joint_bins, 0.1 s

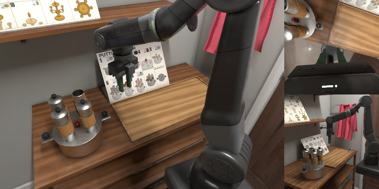R joints -35 20 91 1 69 8, 439 189 279, 0 1 -100, 45 -89 -1, 32. Torso joints 494. Base. Camera -124 322 703, 73 -27 -63, -35 -94 -1

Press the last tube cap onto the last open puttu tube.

139 127 134 128 124 117 75 128 128 128 128
